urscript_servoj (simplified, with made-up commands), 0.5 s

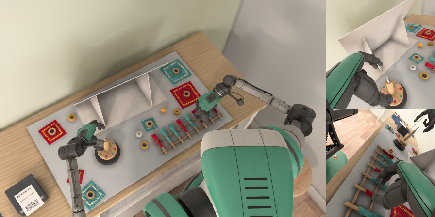R joints 15 64 -30 94 107 -70 -86, 376 -285 875, 0 11 -99, 0 99 11, 28, tips 15 25 125, 24 68 126, 6 68 125, -10 41 66, -21 39 59. L joints 23 46 -16 104 77 -69 0, 479 192 1000, -15 -38 -91, -87 48 -6, 76, tips 15 -3 124, 24 -93 126, 7 -95 125, -10 -41 66, -21 -39 60. Torso joints 346. Base. Camera -45 374 2261, 35 -33 -88, -57 -82 8
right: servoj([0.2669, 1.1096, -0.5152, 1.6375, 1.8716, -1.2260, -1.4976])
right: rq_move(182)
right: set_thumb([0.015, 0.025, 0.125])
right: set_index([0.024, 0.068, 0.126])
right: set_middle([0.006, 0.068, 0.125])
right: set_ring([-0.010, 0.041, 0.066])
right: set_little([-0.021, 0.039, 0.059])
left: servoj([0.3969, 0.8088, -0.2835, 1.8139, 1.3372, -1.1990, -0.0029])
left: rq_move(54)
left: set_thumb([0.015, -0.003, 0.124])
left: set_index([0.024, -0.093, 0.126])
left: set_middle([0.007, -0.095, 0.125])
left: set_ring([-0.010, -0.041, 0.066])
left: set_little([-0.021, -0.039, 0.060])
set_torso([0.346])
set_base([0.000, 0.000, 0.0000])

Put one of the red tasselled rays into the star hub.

right: set_index([0.024, 0.067, 0.126])
right: set_middle([0.007, 0.067, 0.125])
left: servoj([0.4594, 0.6558, -0.5272, 1.8846, 1.2853, -1.2068, -0.3734])
left: rq_move(169)
left: set_thumb([0.015, -0.025, 0.124])
left: set_index([0.024, -0.070, 0.126])
left: set_middle([0.007, -0.070, 0.125])
set_base([0.000, 0.000, 0.0001])
